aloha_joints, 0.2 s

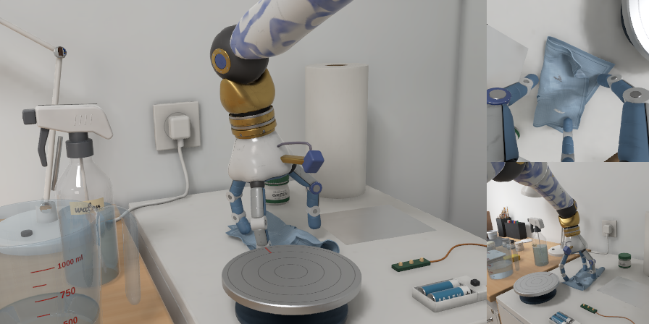R joints -19 65 3 54 -14 64 -59, 646 171 22, 1 -18 -98, 8 98 -18, 101, tips 0 -59 147, 51 29 147, -50 29 147. Torso joints 470. Camera -17 459 308, 91 -33 -25, -35 -94 -3
[-0.333, 1.143, 0.053, 0.944, -0.248, 1.118, -1.022, 0.71, 0.000, -0.059, 0.147, 0.051, 0.029, 0.147, -0.050, 0.029, 0.147, 0.470]

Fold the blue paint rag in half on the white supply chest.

[-0.333, 1.151, 0.053, 0.943, -0.249, 1.111, -1.021, 0.71, 0.000, -0.059, 0.147, 0.051, 0.029, 0.147, -0.051, 0.029, 0.147, 0.470]
